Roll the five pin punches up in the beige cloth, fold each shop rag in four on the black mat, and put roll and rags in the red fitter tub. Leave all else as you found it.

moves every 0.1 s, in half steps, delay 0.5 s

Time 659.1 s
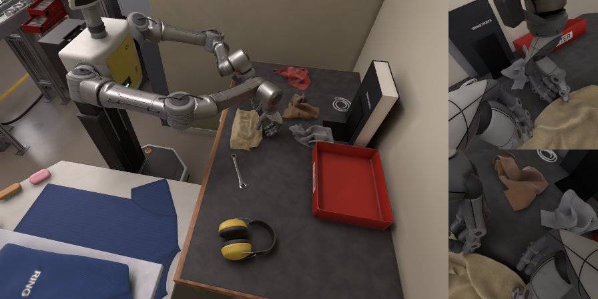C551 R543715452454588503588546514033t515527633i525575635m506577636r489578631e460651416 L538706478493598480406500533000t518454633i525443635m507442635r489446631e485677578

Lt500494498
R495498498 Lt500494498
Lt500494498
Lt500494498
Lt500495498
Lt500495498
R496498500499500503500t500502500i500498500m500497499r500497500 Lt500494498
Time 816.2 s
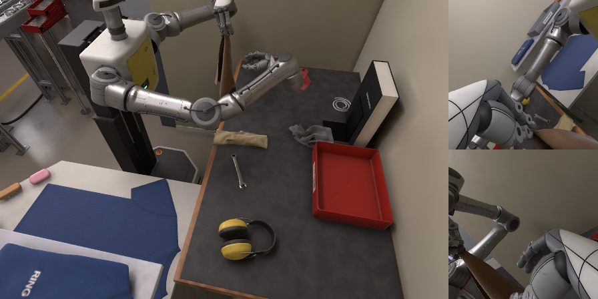C551 R524654492409526532533500594040t514523634i525579636m507579635r489579631e483656416 L502627503524593472535519592000t518454634i529448635m506447636r489448632e500643602

L493500499494498478500t503477490
L495500498497500484500t503477490
L495500498499500487500t503477490
L497500497498500492500t503477490
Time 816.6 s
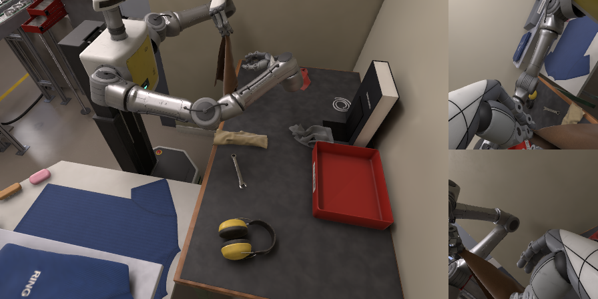C551 R524654492409526532533500594040t514523634i525579636m507579635r489579631e483656416 L501627503541586469537516592000t518454634i529448635m506447636r489448632e498644605

L497498497498500496500t503477490
Lt503477490
Lt503477490
Lt503477490
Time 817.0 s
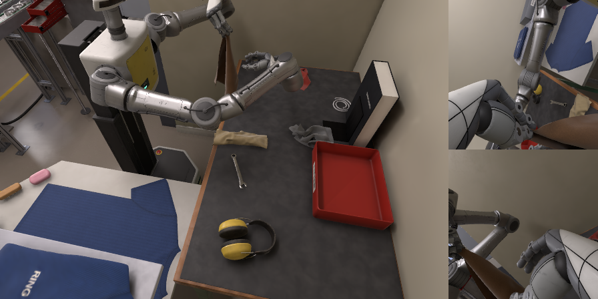C551 R524654492409526532533500594040t514523634i525579636m507579635r489579631e483656416 L501627503552579467538514591000t518454634i529447635m506447636r489448632e497645607

Lt503477490
Lt503477490
Lt503477490
Lt503477490
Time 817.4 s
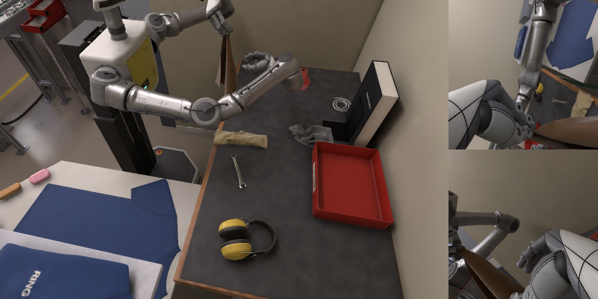C551 R524654492409526532533500594040t514523634i525579636m507579635r489579631e483656416 L501627503553578466538514591000t518454634i529447635m506447636r489448632e497646607

Lt503477490
Lt503477490
Lt503477490
Lt503477490
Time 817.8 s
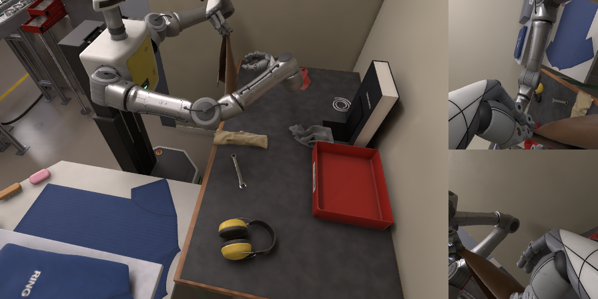C551 R524654492409526532533500594040t514523634i525579636m507579635r489579631e483656416 L501627503553578466538514591000t518454634i529447635m506447636r489448632e497646607

Lt503477490
Lt503477490
Lt503477490
Lt503477490
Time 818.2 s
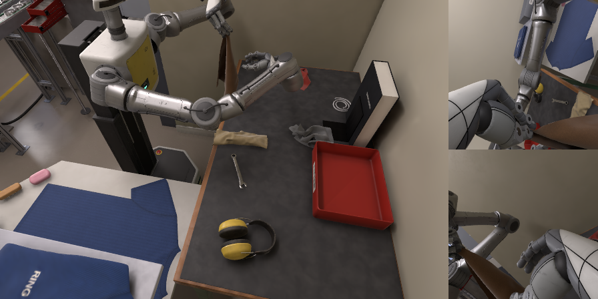C551 R524654492409526532533500594040t514523634i525579636m507579635r489579631e483656416 L501627503553578466538514591000t518454634i529447635m506447636r489448632e497646607

Lt503477490
Lt503477490
Lt503477490
Lt503477490
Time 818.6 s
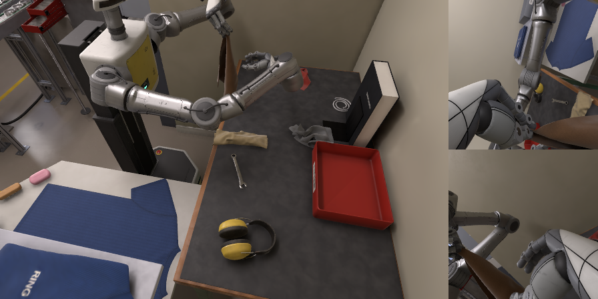C551 R524654492409526532533500594040t514523634i525579636m507579635r489579631e483656416 L501627503553578466538514591000t518454634i529447635m506447636r489448632e497646607

Lt503477490
Lt503477490
Lt503477490
Ri500499500 Lt503477490
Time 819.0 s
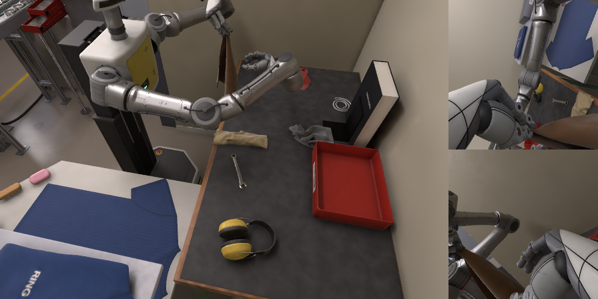C551 R524654492409526532533500594040t514523634i525579636m507579635r489579631e483656416 L501627503553578466538514591000t518454634i529447635m506447636r489448632e497646607

R496500495t500503500i500496500m500496500r500496500 Lt503477490
R495502489500504500500i500498500m500499500 Lt503477490
R496506482500510500500t500507499i500496499m500498499 Lt503477490
R495510476500512500500t500501500i500498500m500498500 Lt503477490
R493514470500516500500t500501500i500498500m500499500 Lt503477490
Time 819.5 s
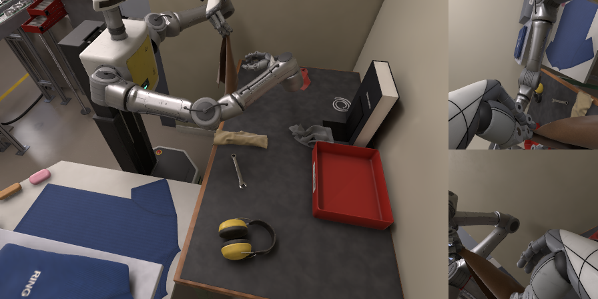C551 R524654492409526532533500594040t514523634i525579636m507579635r489579631e483656416 L501627503553578466538514591000t518454634i529447635m506447636r489448632e497646607

R493516466501520502500t500505499i500496499m500497500 Lt503477490
R493518461501522502500t500499500i500499500m499500500 Lt503477490
R493518461502522499500t500503500i500498500m500499500e468520440 Lt503477490
R494518463500522500500t499497501i500503501 Lt503477490e497496503
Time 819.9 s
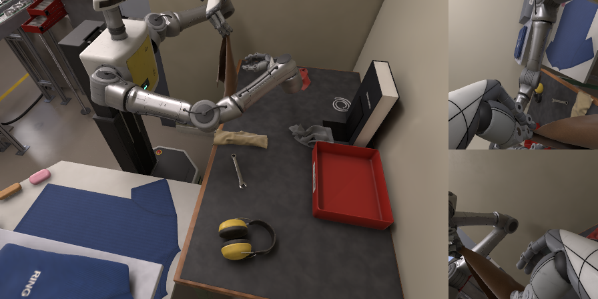C551 R524655490410526536538500593032t515527634i525575635m507577635r489575631e481659411 L501627503553578466538514591000t518454634i529447635m506447636r489448632e497646607

R494518463501522502500 Lt503477490
R494518463501522502500i500502500 Lt503477490
R495520465500522500500 Lt503477490
R494518468500522500500 L500498500t503477490
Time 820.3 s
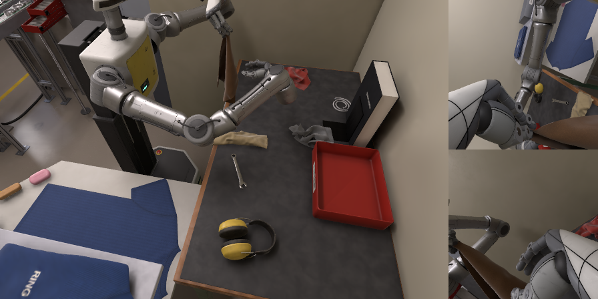C551 R523659483417525549551500586028t515529633i525573635m506575635r489575631e474664397 L501627503553578466538514591000t518454634i529447635m506447636r489448632e497646607

R493518470502522499500 L502498499t503477490
R493518475503522501500 L505498498t503477490
R494518477501522502500 L512500497t503477490
R493518479500522500500 L518500496t503477490
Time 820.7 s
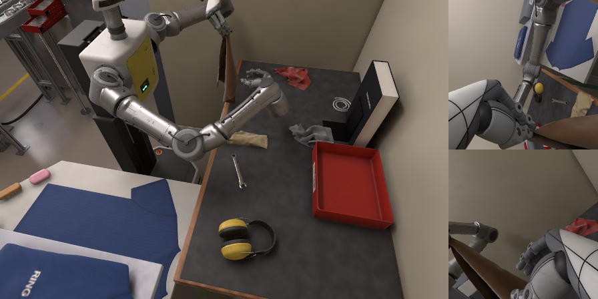C551 R523664476426525562564500577031t515527634i525575635m507574635r489575631e466668385 L501627502553578466538514591000t518454634i529447635m506447636r489448632e497645608

R494520483503522501500 L520498495t503477490
R493520485503522501500 L522498494t503477490
R493518485501522502500 L528498494501498497500t503477490
R494516487500522500500e467498471 L530498493t503477490
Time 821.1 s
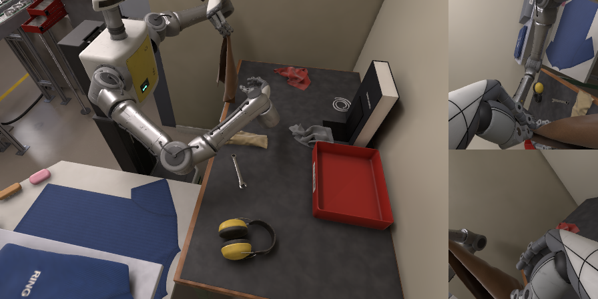C551 R523668470437524574576500565031t515527634i525575635m507574635r489575631e457672376 L503627502553578466538514591000t518454634i529447635m506447636r489448632e497646607

R493516490502522499500e468496473 L530498493t503477490
R492518493503522501500 L531498495t503477490
R494516496501522502500 L531498495t503477490
R495516498500522500500 L531498495t503477490
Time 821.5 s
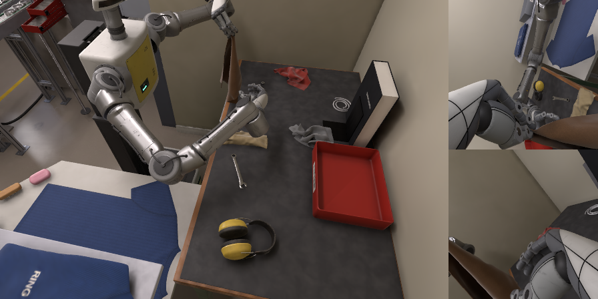C551 R523672467450523584586500551031t515527634i525575635m507574635r489575631e448674368 L508627501553578466538514591000t518454634i529447635m506447636r489448632e498646606

R495514498500522500500 L531498495t503477490
R495518504503522501500 L531498495t503477490
R496524515502522499500 L531498495t503477490
R496524524500520500500 L528498494t503477490
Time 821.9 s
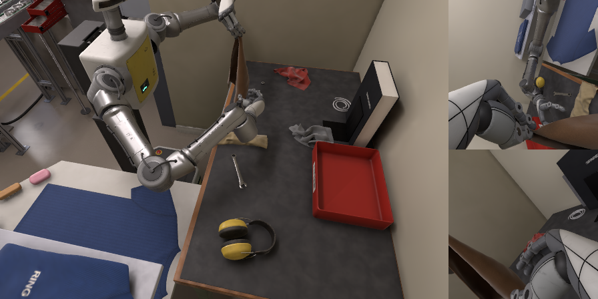C551 R522677465465521591593500536031t515527634i525575635m507574635r489575631e441672362 L516627500554578467538513592000t518454634i529447635m506447636r489448632e500647603

R495518528500518500500 L524498495t503477490
R496512526500514500500 L521498497t503477490
R499506516498510501500 L517498499t503477490
R498504510498506501500 L513498499t503477490
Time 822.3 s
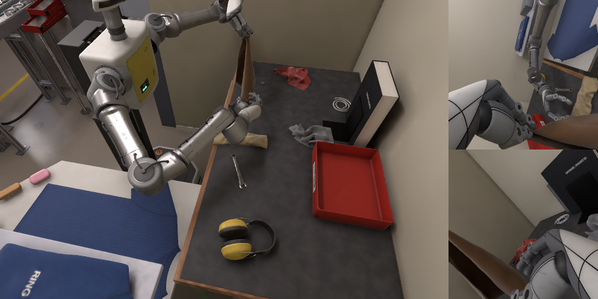C551 R523681465480521596598500520031t515527634i525575635m507574635r489575631e437666359 L523627498554578467538513592000t518454634i529447635m506447636r489448632e501648601

L507498497t503477490
Lt503477490
Lt503477490
L498498501t503477490
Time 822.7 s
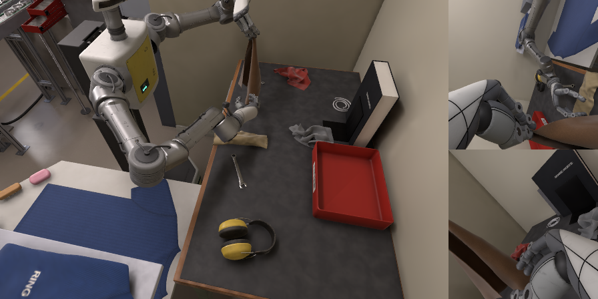C551 R523685471492520598600500509031t515527634i525575635m507574635r489575631e444645361 L529627497554578467538513592000t518454634i529447635m506447636r489448632e502648599

Lt503477490
Lt503477490
Lt503477490
Lt503477490
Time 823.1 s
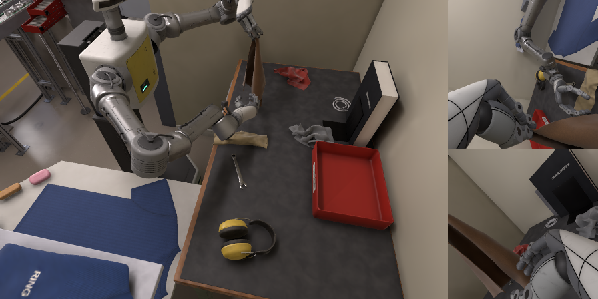C551 R523685471493520598600500507031t515527634i525575635m507574635r489575631e445643362 L531627496554577467538513592000t518454634i529447635m506447636r489448632e502648598

R499500503 L496498502t503477490
Lt503477490
Lt503477490
Lt503477490
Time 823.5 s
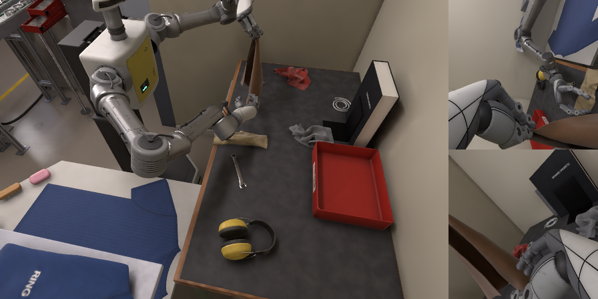C551 R523685471493521598600500507031t515527634i525575635m507574635r489575631e445643362 L531627497554577467538513592000t518454634i529447635m506447636r489448632e502648598

Lt503477490
Lt503477490
Lt503477490
Lt503477490
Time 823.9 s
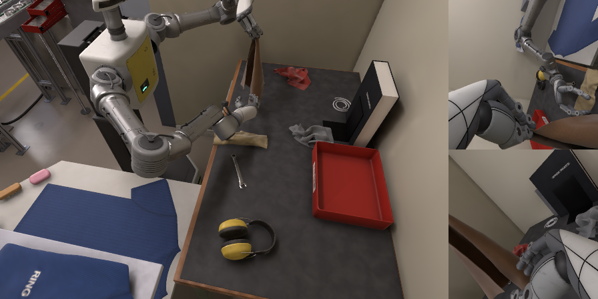C551 R523685471493521598600501507031t515527634i525575635m507574635r489575631e445643362 L531627497554577467538513592000t518454634i529447635m506447636r489448632e502648598

Lt503477490
Lt503477490
Lt503477490
Lt503477490
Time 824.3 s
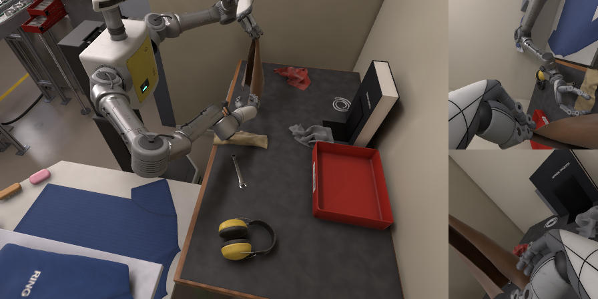C551 R523685471493521598600501507031t515527634i525575635m507574635r489575631e445643362 L531627497554577467538513592000t518454634i529447635m506447636r489448632e502648598

Lt503477490
Lt503477490
Lt503477490
Lt503477490
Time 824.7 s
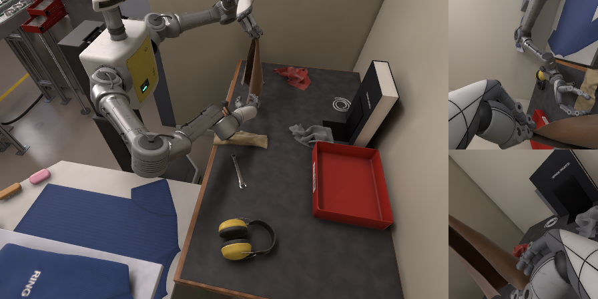C551 R523685471493521598600501507031t515527634i525575635m507574635r489575631e445643362 L531627497554577467538513592000t518454634i529447635m506447636r489448632e502648598

Lt503477490
Lt503477490
Lt503477490
Lt503477490
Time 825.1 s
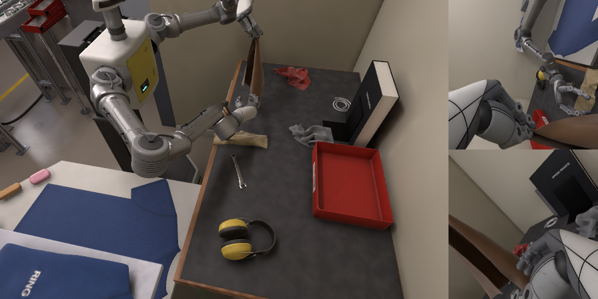C551 R523685471493521598600501507031t515527634i525575635m507574635r489575631e445643362 L531627497554577467538513592000t518454634i529447635m506447636r489448632e502648598

Lt503477490
Lt503477490
Lt503477490
Lt503477490
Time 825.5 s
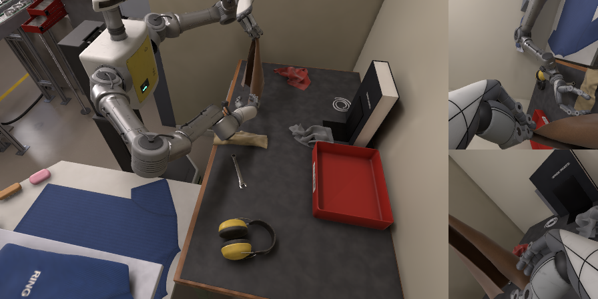C551 R523685471493521598600501507031t515527634i525575635m507574635r489575631e445643362 L531627497554577467538513592000t518454634i529447635m506447636r489448632e502648598

R498498505 Lt503477490
R495496509 Lt503477490
R495496513 Lt503477490
R496496520 Lt503477490
R494498525 Lt503477490
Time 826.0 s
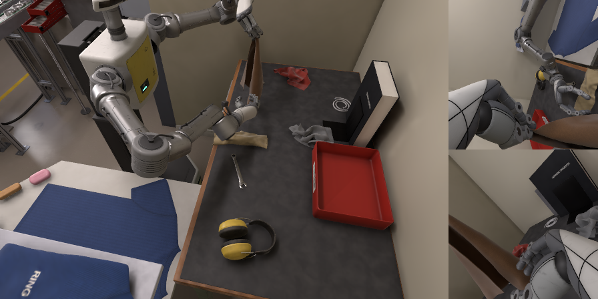C551 R523685471493521598600501507031t515527634i525575635m507574635r489575631e445643362 L531627497554577467538513592000t518454634i529447635m506447636r489448632e502648598

R494496529499498498500 Lt503477490
R493496534 Lt503477490
R493496534500498500500 Lt503477490
R493498534 Lt503477490
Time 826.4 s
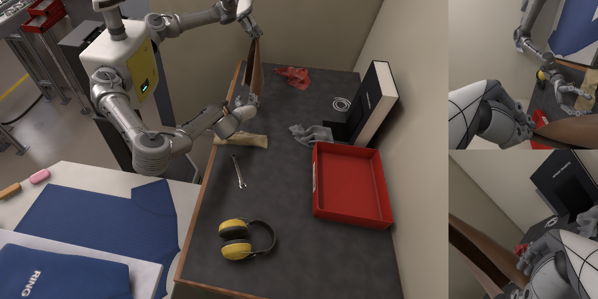C551 R523685474493521598600501507031t515527634i525575635m507574635r489575631e448641364 L531627497554577467538513592000t518454634i529447635m506447636r489448632e502648598

R495498533 Lt503477490
R495498533 Lt503477490
R495498533 Lt503477490
R496498530 Lt503477490
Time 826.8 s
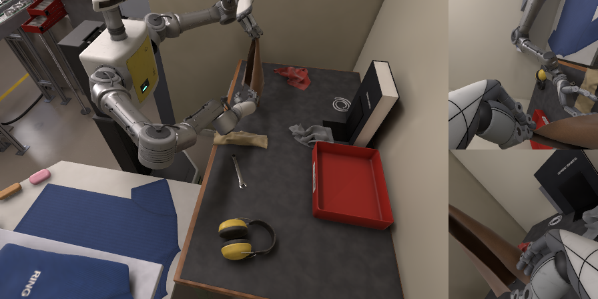C551 R522685480492521598600500508031t515527634i525575635m507574635r489575631e453637368 L531627497554577467538513592000t518454634i529447635m506447636r489448632e502648598

R496498526 Lt503477490
R497498521 Lt503477490
R498498514 Lt503477490
R497496508 Lt503477490
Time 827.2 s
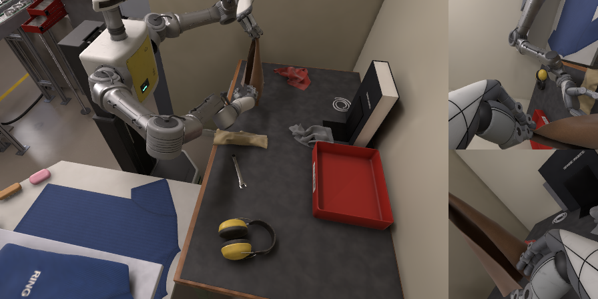C551 R522685487492521598600500508031t515527634i525575635m507574635r489575631e458634374 L531627497554577467538513592000t518454634i529447635m506447636r489448632e502648598

Lt503477490
R496498502 Lt503477490
Lt503477490
Lt503477490
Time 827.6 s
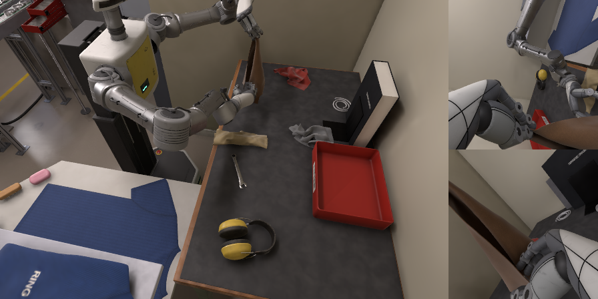C551 R521685492492521598600500508031t515527634i525575635m507574635r489575631e461632377 L531627497554577467538513592000t518454634i529447635m506447636r489448632e502648598

Lt503477490
Lt503477490
Lt503477490
Lt503477490
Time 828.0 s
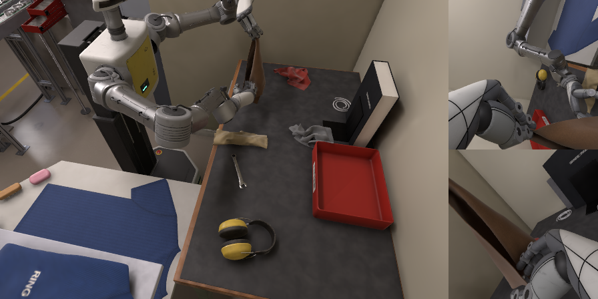C551 R521685493492521597600500508031t515527634i525575635m507574635r489575631e462631378 L531627497554577467538513592000t518454634i529447635m506447636r489448632e502648598

Lt503477490
Lt503477490
Lt503477490
Rt500502500i500498500m500498500r500498500 Lt503477490
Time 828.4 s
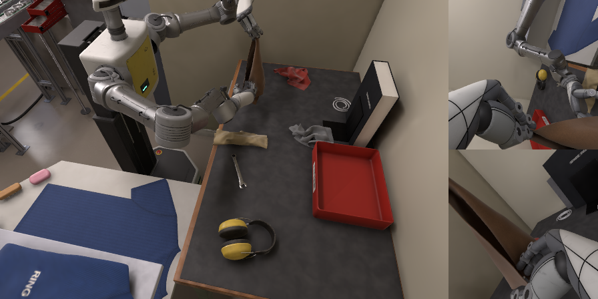C551 R521685493492521597600500508031t515527634i525575635m507574635r489575631e462631378 L531627497554577467538513592000t518454634i529447635m506447636r489448632e502648598

Rt501505500i500496500m500495500r500495500 Lt503477490
Ri500496500 Lt503477490
Rt501505500i500496500m500495500r500495500 Lt503477490
Rt501504500i500496500m500495500r500495500 Lt503477490
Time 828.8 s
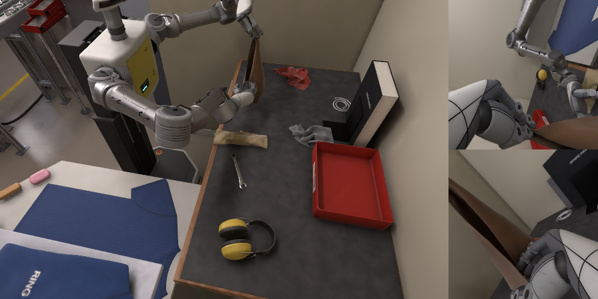C551 R521685493492521597600500508031t515527634i525575635m507574635r489575631e462631378 L531627497554577467538513592000t518454634i529447635m506447636r489448632e502648598

Ri500496500m500495500r500495500 Lt503477490
Rt501504500i500495500m500495500r500495500 Lt503477490
Rt501504500i500495500m500495500r500495500 Lt503477490
Ri500495500m500495500r500495500 Lt503477490
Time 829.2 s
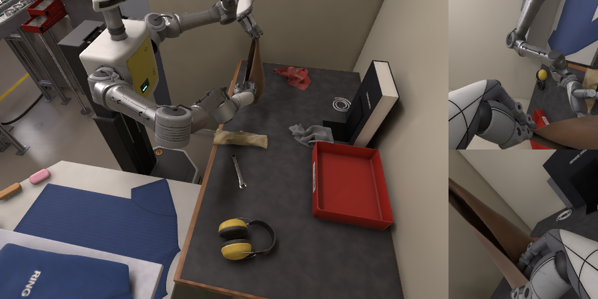C551 R521685493492521597600500508023t515531634i525571635m507570635r489571631e462631378 L531627497554577467538513592000t518454634i529447635m506447636r489448632e502648598

Rt501504500i500495500m500495500r500495500 Lt503477490
Rt501504500i500495500m500495500r500495500 Lt503477490
Ri500495500m500495500r500495500 Lt503477490
Rt501504500i500495500m500495500r500495500 Lt503477490
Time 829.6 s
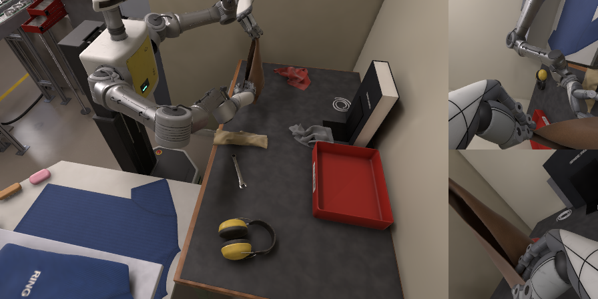C551 R521685493492521597600500508013t516536634i525566635m507564635r489565631e462631378 L531627497554577467538513592000t518454634i529447635m506447636r489448632e502648598

Rt501504500i500495500m500495500r500495500 Lt503477490
Ri500494499m500495500r500495500 Lt503477490
Rt501505500i500494499 Lt503477490
Rt501507500 Lt503477490
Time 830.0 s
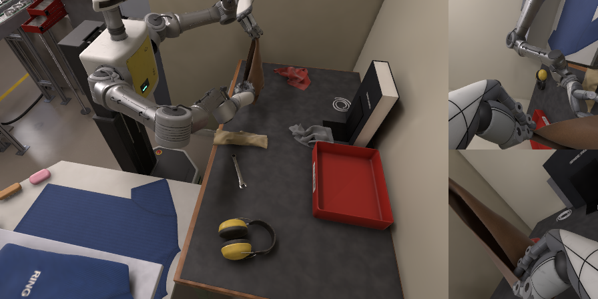C551 R521685493492521597600500508002t517540634i525560636m507558635r489559631e462631378 L531627497554577467538513592000t518454634i529447635m506447636r489448632e502648598

Rt501509497i498495498m499496498 Lt503477490
Rt502519493i497490496m499493496 Lt503477490
Rt503528489i495485494m499491495 Lt503477490
Rt504529488m499491495 Lt503477490
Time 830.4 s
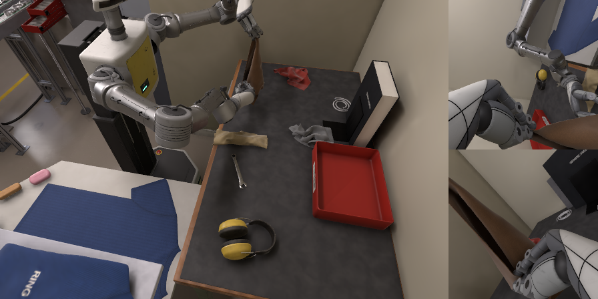C551 R521685493492521597600500508000t517541635i526555636m507554637r489552631e462631378 L531627497554577467538513592000t518454634i529447635m506447636r489448632e502648598

Rt503528489 Lt503477490
Rt503528489i499485494 Lt503477490
Rt503527488m499493496 Lt503477490
Rt503527488 Lt503477490
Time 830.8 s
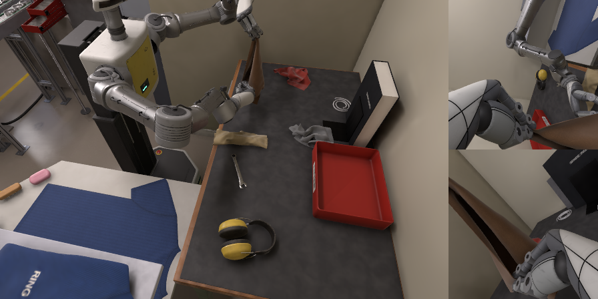C551 R521685493492521597600500508000t517541635i525552635m507552636r489551631e462631378 L531627497554577467538513592000t518454634i529447635m506447636r489448632e502648598

Rt503528488 Lt503477490
Rt503527489 Lt503477490
Rt503527489 Lt503477490
Rt503527489 Lt503477490
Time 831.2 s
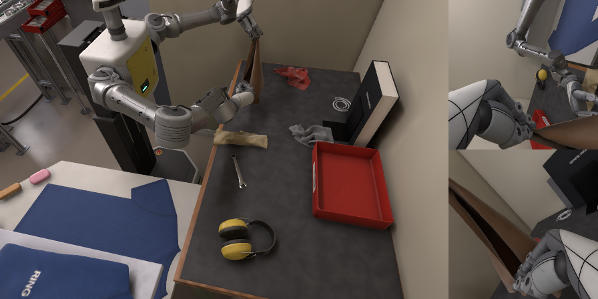C551 R521685493492521597600500508000t517542636i524553635m506551636r489551631e462631378 L531627497554577467538513592000t518454634i529447635m506447636r489448632e502648598

Rt503527489 Lt503477490
Rt503527489 Lt503477490
Rt503527489 Lt503477490
Rt503527489 Lt503477490
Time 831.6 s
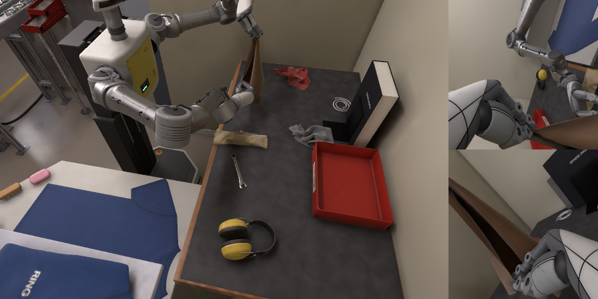C551 R521685493492521597600500508000t517542635i526551635m506551635r489551631e462631378 L531627497554577467538513592000t518454634i529447635m506447636r489448632e502648598

Rt503527489 Lt503477490
Rt503527489 Lt503477490
Rt503527489 Lt503477490
Rt503527489 Lt503477490
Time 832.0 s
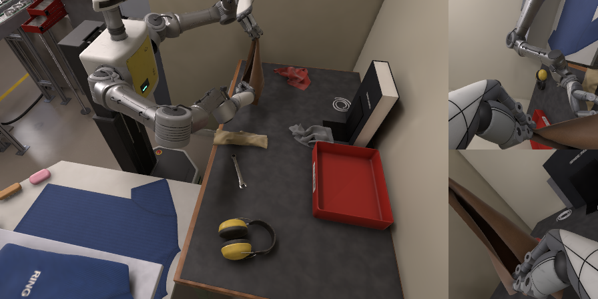C551 R521685493492521597600500508000t517542635i526551635m506551635r489551631e462631378 L531627497554577467538513592000t518454634i529447635m506447636r489448632e502648598

Rt503527489 Lt503477490
Rt503527489 Lt503477490
Rt503527489 Lt503477490
Rt503527489 Lt503477490
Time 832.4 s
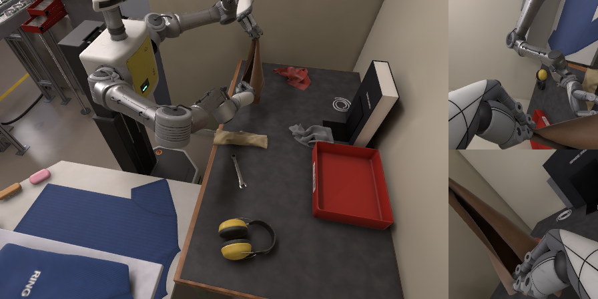C551 R521685493492521597600500508000t517542635i526551635m506551635r489551631e462631378 L531627497554577467538513592000t518454634i529447635m506447636r489448632e502648598

Rt503527489 Lt503477490
Rt503527489 Lt503477490
Rt503527489 L498500501t503477490
Rt503527489 L500504500501500502500t503477490
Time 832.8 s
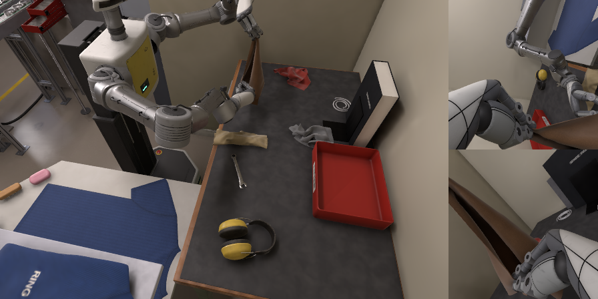C551 R521685493492521597600500508000t517542635i526551635m506551635r489551631e462631378 L531627497554577467538513592000t518454634i529447635m506447636r489448632e502648598

Rt503527489 L502508499502500504500t503477490
Rt503527489 L504512498502498504500t503477490
Rt503527489 L505516496502498504500t503477490
Rt503527489 L505516496502498504500t503477490
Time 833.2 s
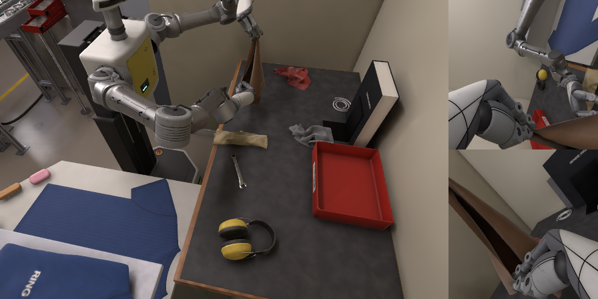C551 R521685493492521597600500508000t517542635i526551635m506551635r489551631e462631378 L531627497554577467538513592000t518454634i529447635m506447636r489448632e502649598

Rt503527489 L504514498503498503500t503477490
Rt503527489 L502512499503498501500t503477490
Rt503527489 L499506498501498502500t503477490
Rt503527489 Lt503477490
